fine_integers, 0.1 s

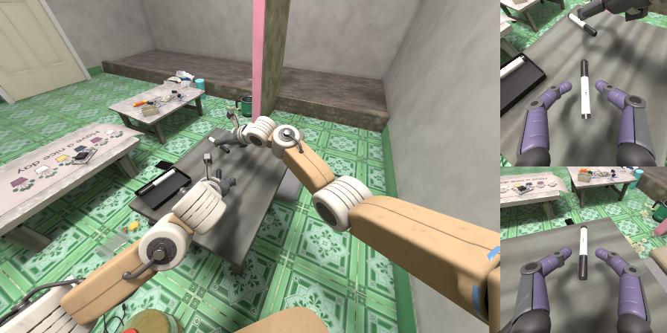R 780 -114 481, 77 35 -53, 42 -91 0, 36, tips 0 -27 146, 0 26 147. L 578 -44 481, 77 -18 -62, -22 -97 0, 36, tips 0 26 146, 0 -26 147. Camera 218 -28 884, 67 -24 -70, -33 -94 0
78031,-11375,48092,-25246,-5497,-13957,3618,0,-2678,14583,0,2600,14662,57778,-4401,48116,27184,-3080,13254,3598,0,2640,14623,0,-2618,14655

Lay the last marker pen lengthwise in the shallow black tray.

78968,-10914,46285,-25193,-5596,-13912,2944,0,-2178,14583,0,2100,14662,58802,-4758,46354,27185,-3082,13255,2925,0,2140,14623,0,-2118,14655
